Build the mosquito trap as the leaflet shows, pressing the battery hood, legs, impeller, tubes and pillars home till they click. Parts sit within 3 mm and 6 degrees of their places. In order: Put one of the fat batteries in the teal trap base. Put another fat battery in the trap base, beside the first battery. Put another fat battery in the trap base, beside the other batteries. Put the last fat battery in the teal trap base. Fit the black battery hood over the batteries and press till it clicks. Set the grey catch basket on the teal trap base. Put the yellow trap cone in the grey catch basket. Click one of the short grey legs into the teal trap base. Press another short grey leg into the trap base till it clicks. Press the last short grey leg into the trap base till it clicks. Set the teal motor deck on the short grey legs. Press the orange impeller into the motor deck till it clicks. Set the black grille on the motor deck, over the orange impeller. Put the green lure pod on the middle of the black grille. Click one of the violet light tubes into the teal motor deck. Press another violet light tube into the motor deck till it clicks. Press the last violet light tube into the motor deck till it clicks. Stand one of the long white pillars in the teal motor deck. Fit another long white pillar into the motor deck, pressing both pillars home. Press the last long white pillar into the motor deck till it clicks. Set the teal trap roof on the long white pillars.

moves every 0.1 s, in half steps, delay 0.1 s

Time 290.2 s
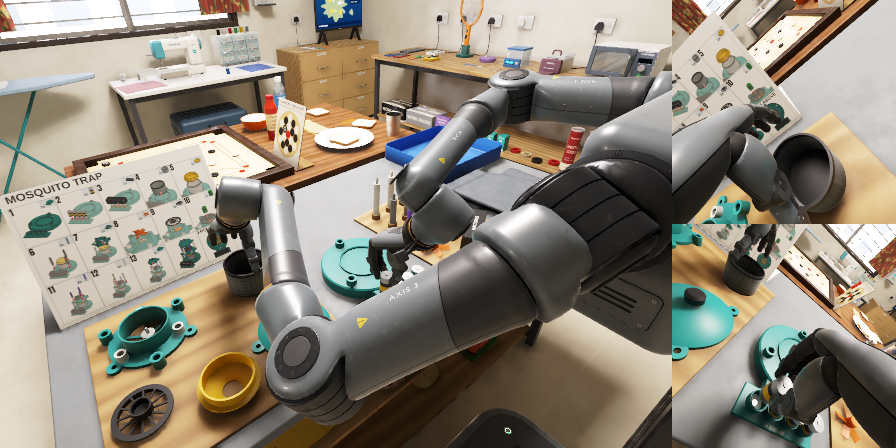C534 R520629389499600501441498581018t517528623i525563624m506562625r486542556e586554438 L443627411500600500560500420096t517527615i531381615m506379616r481380613e493588309

Re500512500 Le497496499
R501498502
hold
hold
R500500500
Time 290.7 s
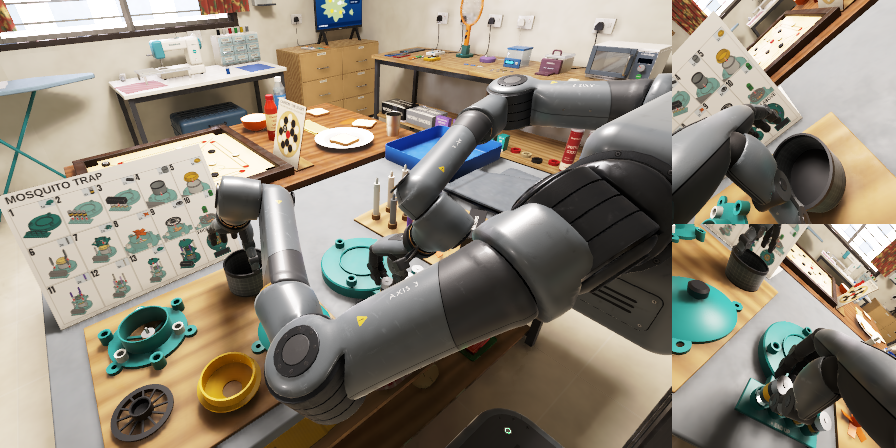C534 R521631389499600501440499580018t517528623i525563624m506562625r486542556e586557438 L443627412500600500560500420096t517527615i531381615m506379616r481380613e493588309

hold
hold
R500500500
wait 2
R500502500503500496500
R499506498504500495500
R499512498
R500516500502500499500
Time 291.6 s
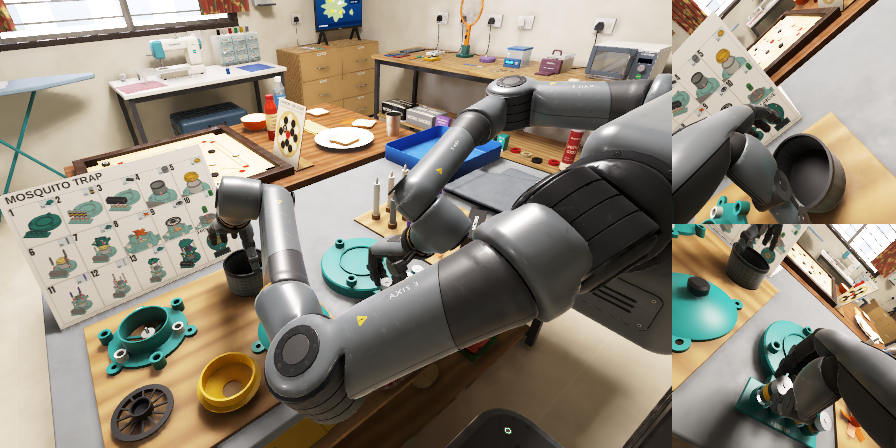C534 R521632389501600502440499580018t517528623i525563624m506562625r486542556e585557436 L443627412500600500560500420096t517527615i531381615m506379616r481380613e493588309

R501518502
R500518500
R500518500
R500518500
hold
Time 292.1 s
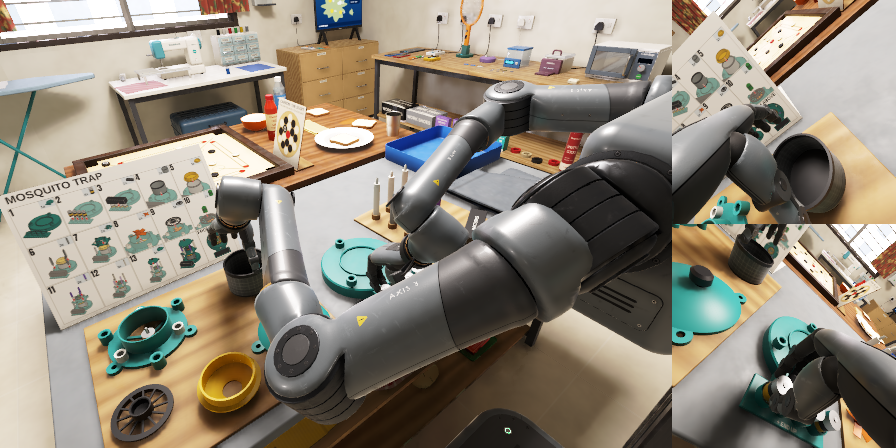C534 R520637389502600503440499580018t517528623i525563624m506562625r486542556e584559435 L443627412500600500560500420096t517527615i531381615m506379616r481380613e493588309

hold
R502502499
hold
Rt501510498i500496499m500495498
R500500500t500503499i500499499m500498499
R500498500t500499500i500501500m500501500
Rt500499500i500501500m500501500
